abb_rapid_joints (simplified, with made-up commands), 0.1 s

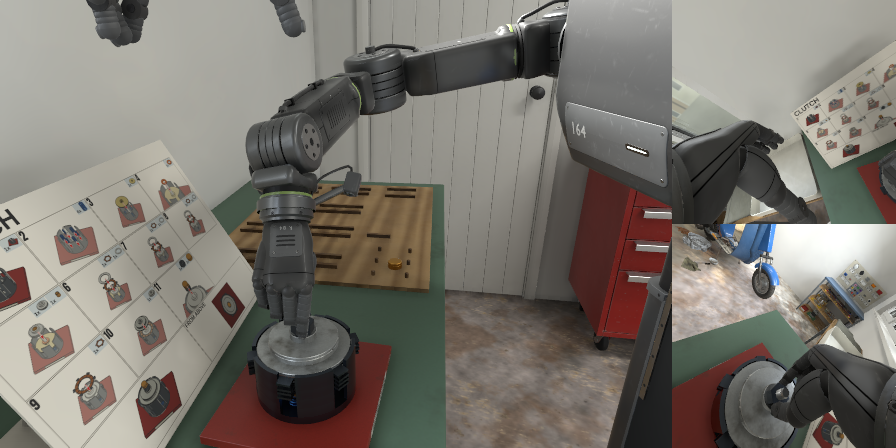R joints 81 12 -95 78 95 -53 -26, 502 88 109, -1 -11 -99, 4 99 -11, 9, tips 8 23 104, 13 54 105, 6 37 56, -8 34 51, -18 33 46. L joints 145 48 -124 102 98 -67 49, 538 225 420, 0 0 -100, -100 0 0, 81, tips 13 10 103, 18 -89 104, 3 -90 105, -11 -90 102, -24 -88 86. Torso joints 792. Base. Camera 477 526 410, -4 -92 -38, -100 5 -3
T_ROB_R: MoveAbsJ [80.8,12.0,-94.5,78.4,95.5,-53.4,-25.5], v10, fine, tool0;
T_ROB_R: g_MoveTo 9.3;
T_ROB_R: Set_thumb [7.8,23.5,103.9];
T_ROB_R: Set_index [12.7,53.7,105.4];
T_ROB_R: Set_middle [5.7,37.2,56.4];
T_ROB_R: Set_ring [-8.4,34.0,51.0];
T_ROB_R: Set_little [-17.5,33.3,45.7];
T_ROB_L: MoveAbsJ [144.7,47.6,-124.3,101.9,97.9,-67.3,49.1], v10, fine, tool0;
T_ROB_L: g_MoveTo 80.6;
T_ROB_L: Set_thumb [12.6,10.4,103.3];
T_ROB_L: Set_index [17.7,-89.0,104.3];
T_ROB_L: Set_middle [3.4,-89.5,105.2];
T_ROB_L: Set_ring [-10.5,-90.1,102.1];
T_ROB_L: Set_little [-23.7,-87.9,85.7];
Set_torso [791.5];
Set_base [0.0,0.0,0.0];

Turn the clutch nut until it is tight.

T_ROB_R: MoveAbsJ [84.7,13.8,-100.2,87.1,78.0,-48.0,14.6], v400, fine, tool0;
T_ROB_R: g_MoveTo 0.0;
T_ROB_R: Set_thumb [16.8,52.5,91.9];
T_ROB_R: Set_index [18.8,24.5,91.5];
T_ROB_R: Set_middle [5.7,37.2,54.4];
T_ROB_R: Set_ring [-8.4,34.0,49.0];
T_ROB_R: Set_little [-17.5,33.3,43.7];
T_ROB_L: MoveAbsJ [144.6,47.4,-124.2,101.6,98.0,-67.3,49.0], v20, fine, tool0;
